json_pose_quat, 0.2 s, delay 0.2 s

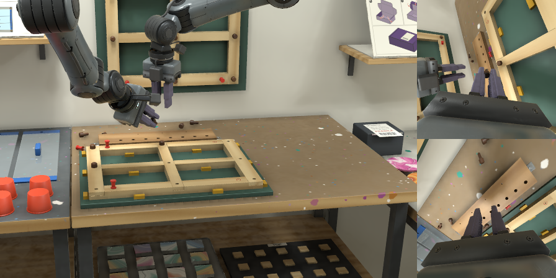R 313 -115 116, 11 -6 -99, -78 -63 -4, 23. L 193 -27 110, 39 -70 -59, -29 51 -81, 13. Base. Camera -1243 595 608, 83 -46 -33, -48 -88 2
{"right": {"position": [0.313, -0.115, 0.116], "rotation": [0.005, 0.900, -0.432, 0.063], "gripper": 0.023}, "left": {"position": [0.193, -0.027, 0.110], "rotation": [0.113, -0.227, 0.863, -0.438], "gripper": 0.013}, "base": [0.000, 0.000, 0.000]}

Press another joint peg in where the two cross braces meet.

{"right": {"position": [0.353, -0.177, 0.076], "rotation": [0.055, 0.922, -0.341, 0.178]}, "left": {"position": [0.119, -0.024, 0.099], "rotation": [0.037, -0.256, 0.956, -0.139], "gripper": 0.000}}
